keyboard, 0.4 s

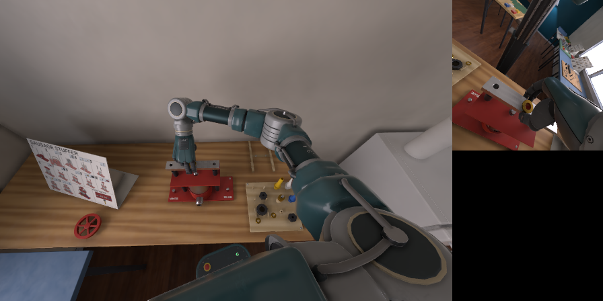R -131 562 311, -1 100 -1, 3 -1 -100, 28, tips 15 25 124, 23 68 125, 7 68 125, -10 43 56, -22 41 51. Base. Camera 839, 0 83 56, 100 0 0

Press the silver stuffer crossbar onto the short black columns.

> f12 x15
